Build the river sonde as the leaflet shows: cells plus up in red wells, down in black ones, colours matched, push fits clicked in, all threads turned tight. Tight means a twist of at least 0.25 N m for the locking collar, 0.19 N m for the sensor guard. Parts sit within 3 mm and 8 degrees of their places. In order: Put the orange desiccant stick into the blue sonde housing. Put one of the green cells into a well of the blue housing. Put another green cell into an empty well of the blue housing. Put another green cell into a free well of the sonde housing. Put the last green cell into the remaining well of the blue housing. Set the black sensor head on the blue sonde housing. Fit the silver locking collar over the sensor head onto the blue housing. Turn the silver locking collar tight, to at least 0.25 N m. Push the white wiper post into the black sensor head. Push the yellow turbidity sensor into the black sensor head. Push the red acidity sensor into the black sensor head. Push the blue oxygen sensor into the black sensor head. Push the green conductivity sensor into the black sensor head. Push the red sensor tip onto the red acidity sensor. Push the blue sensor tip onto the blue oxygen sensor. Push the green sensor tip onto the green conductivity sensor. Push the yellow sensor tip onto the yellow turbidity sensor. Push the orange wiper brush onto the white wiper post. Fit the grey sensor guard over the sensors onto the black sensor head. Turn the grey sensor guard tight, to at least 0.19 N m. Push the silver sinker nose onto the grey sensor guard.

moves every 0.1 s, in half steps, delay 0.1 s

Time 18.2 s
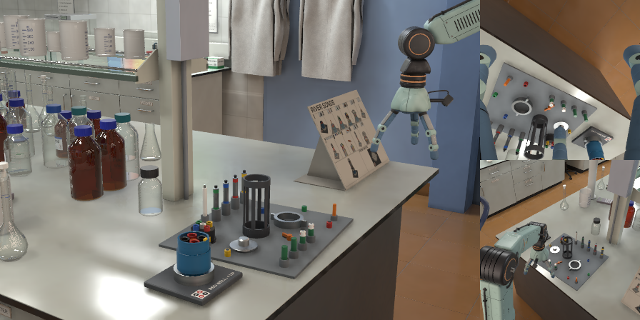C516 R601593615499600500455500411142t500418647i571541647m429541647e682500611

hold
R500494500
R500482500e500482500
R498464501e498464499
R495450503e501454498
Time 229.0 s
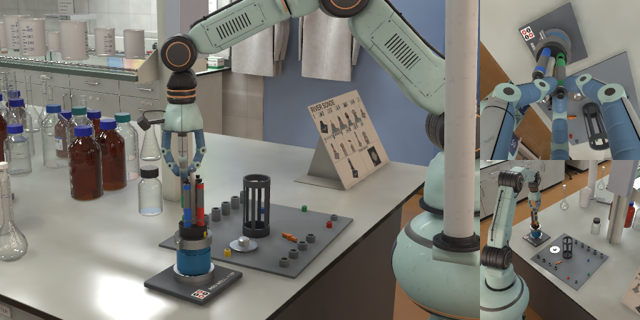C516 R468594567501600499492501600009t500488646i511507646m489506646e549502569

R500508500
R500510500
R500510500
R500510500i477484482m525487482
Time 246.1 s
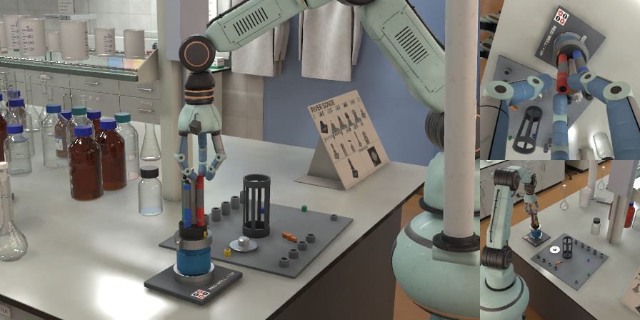C516 R478593562501600497415503552019t500481646i516509646m487508646e556495567

Rt500499500m497502500
Ri501501500
Ri501501500m498501500
R500498500
R501486502t500499500
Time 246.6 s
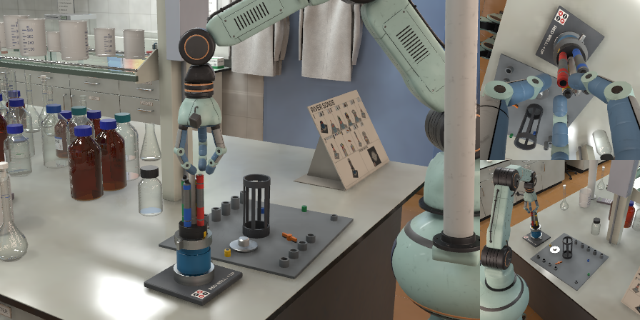C516 R478590562502600497415503552023t500480646i517510646m484510646e557495567

R503470511
R512462534500498500500m499500500
R521464561
R528480582500498500500
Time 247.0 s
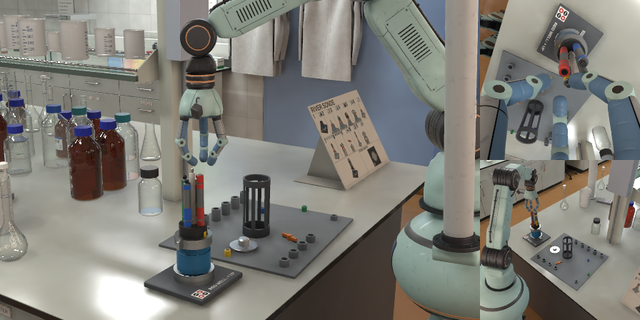C516 R479585566501600497414503552024t500480646i517510646m483510646e559493569

R531498593502498501500
R531514595502496501500
R533522595
R531526595502498501500
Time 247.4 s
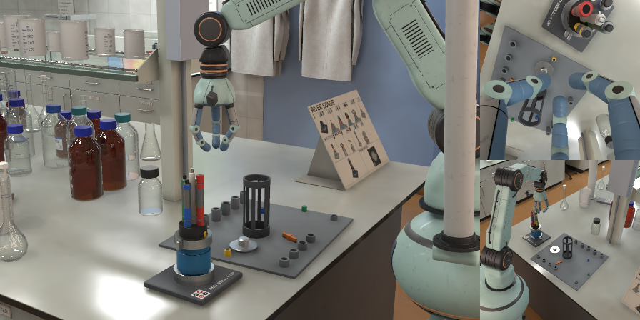C516 R485584585501600497413502550024t500480646i517510646m483510646e564490575

R533528595502498499500
R531532593502496499500
R531534593502496501500
R531538595
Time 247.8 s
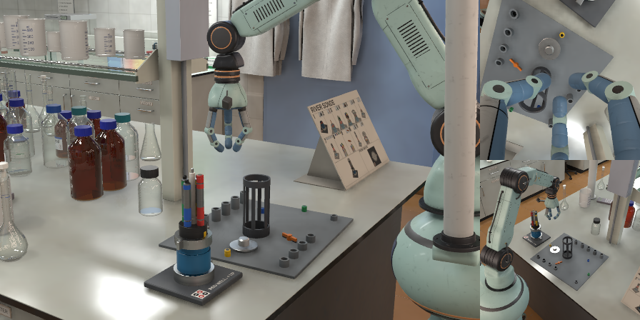C516 R492590606501600498412502548024t500480646i517510646m483510646e566491583

R533538595502498501500
R531538593502496501500
R531540589
R531542589502498501500
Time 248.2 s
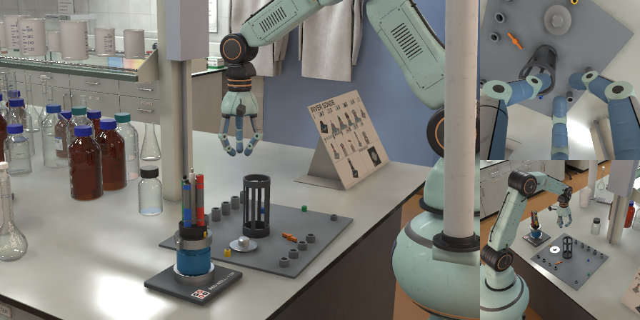C516 R499598626500600498411501546024t500480646i517510646m483510646e565494592

R531546589502498501500
R528548584502496501500
R528552582
R527554577504498501500
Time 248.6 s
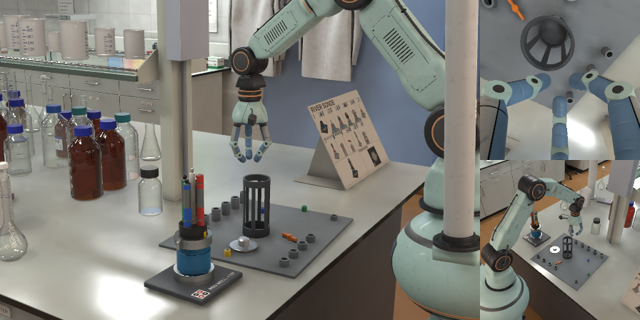C516 R505608645500600498410501544024t500480646i517510646m483510646e563500602

R526558575
R522562568502498501500
R521568561
R519574553502498501500
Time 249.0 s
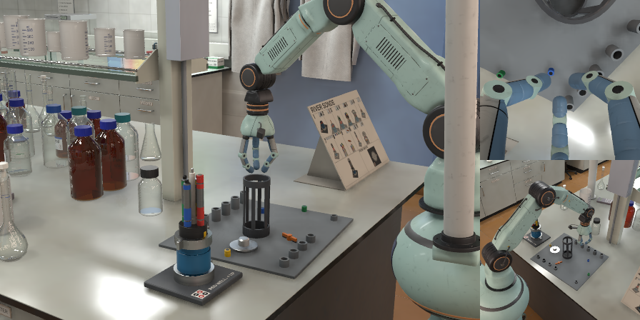C516 R510621662500600499410501543024t500480646i517510646m483510646e561509613

R516576543
R509578529
R508578519
R502558509
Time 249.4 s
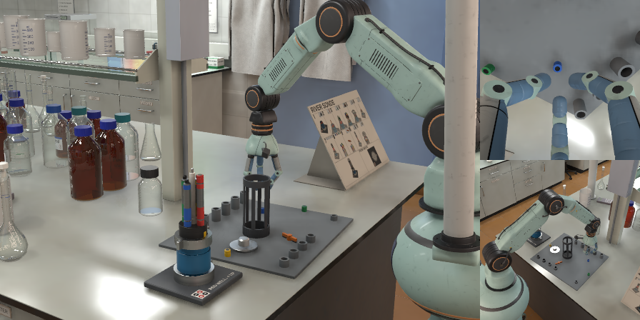C516 R514637672500600499409501542024t500480646i517510646m483510646e558520623

R501540502
R501518498
R501506498
hold
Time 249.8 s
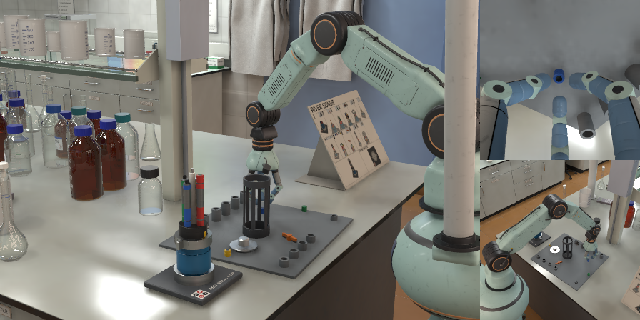C516 R514647673500600500409500542024t500480646i517510646m483510646e556526625

R500500500
R500502500
R502514501
R502526501
R502528501
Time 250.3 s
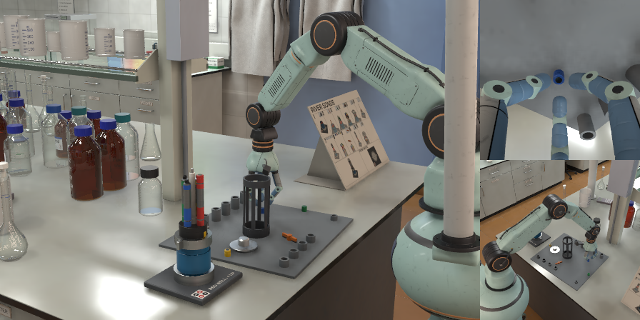C516 R514648673500600500409500542024t500480646i517510646m483510646e556527626

R502522501
R500514500
hold
hold
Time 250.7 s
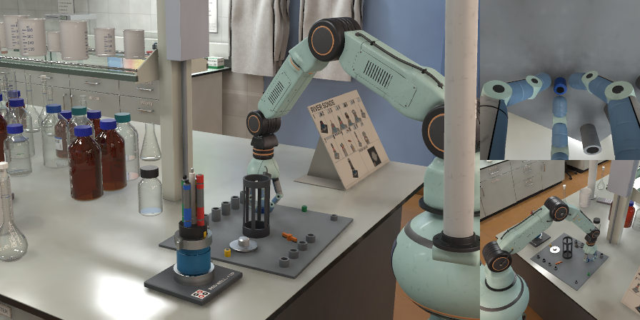C516 R514653673500600500409500542024t500480646i517510646m483510646e555530627

Rt500504500i496498500m503499500
hold
Rt500504500i496498500
Rt500504500i496498500m503498500
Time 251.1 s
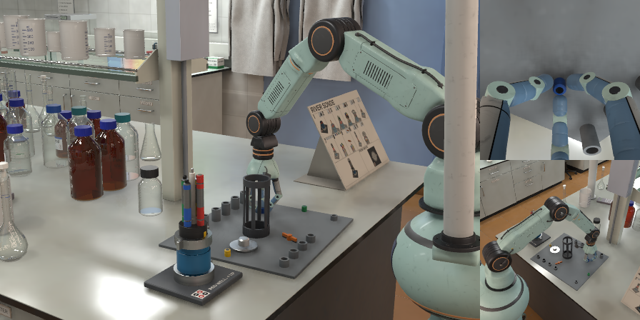C516 R514653673500600500409500542019t500483646i515508646m485509646e555530627

Rt500504500i496498500
Rt500504500i496497500m503498500
Rt500499500i500499500m503498500
Rt500503498i496497497m503498498
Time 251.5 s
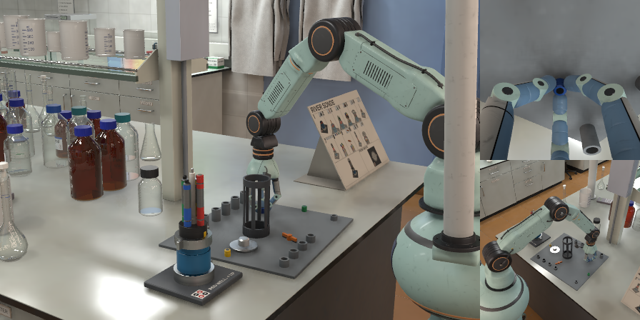C516 R514653673500600500409500542013t500486647i512507647m487508646e555530627

Rt500508496i489494494m509495495
Rt500512494i485492491m513493492
R500496500t500509496i489494494m510495495
R500482500
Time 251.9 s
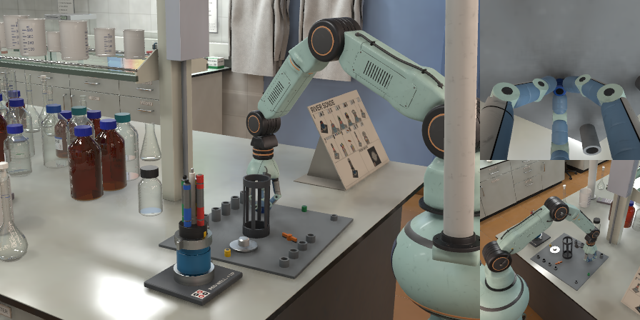C516 R514653673500600500409500542010t500487646i510506646m488507646e555530627

R500464500
R499440496500498500500
R497420489
R491406479
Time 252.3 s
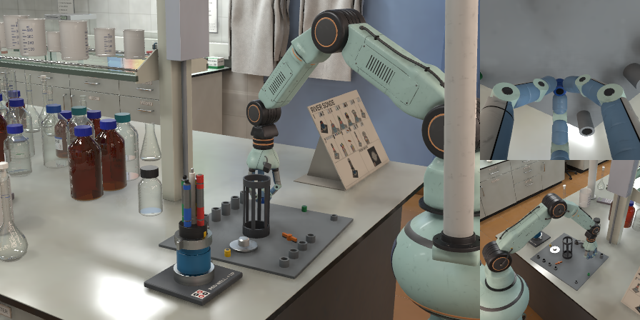C516 R514643672500600500409500541010t500487646i510506646m488507646e557525625

R487406472t500509496i488493493m511493494
R483408462501498498500t500510495i487492492m513493492
R479414453t500512494i485491491m515492491
R476420440498498499500
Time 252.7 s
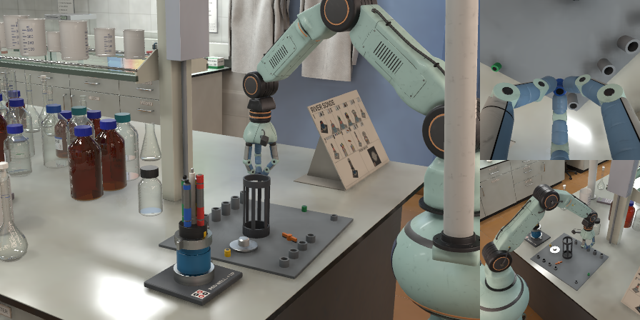C516 R511623665500600501408500540010t500487646i510506646m488507645e561511616

R474424433498498499500m514492492
R470430426t500511494
R466438423500496500500
R466444417
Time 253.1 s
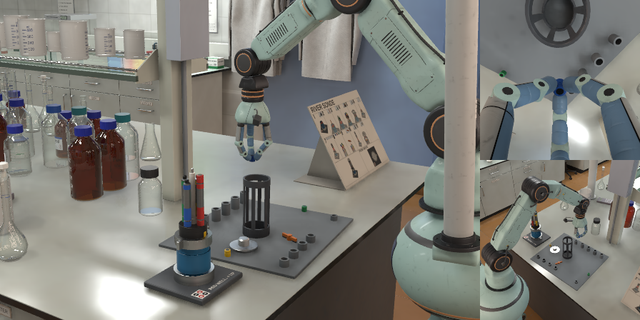C516 R505607650500600501408500539010t500488646i510506646m488507645e563501605

R463448412498496499500
R462454409
R460458407498496499500
R461464405
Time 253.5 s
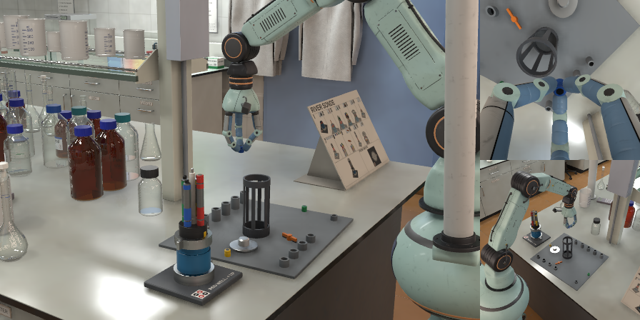C516 R498596631500600501407500536010t500488646i510506646m488507645e565495594

R461466403498496499500t500510495i487491492m513493493
R461468405t500511495i486490491m514492492
R459470403500496500500
R459470403t500509495i488492492m512493493
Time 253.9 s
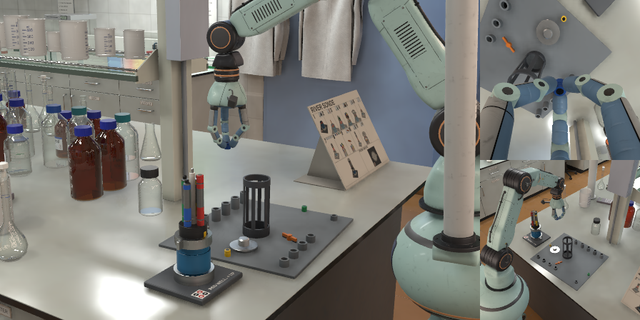C516 R489588609500600501406500534010t500487646i510506646m488507645e564492585

R461470403498496499500t500508496i489493494m510494495
R461472403i490494494m509495495
R459474404498496501500t500509495i488493493m511494494
R459478404499496502500t500509496i489493494m510494494
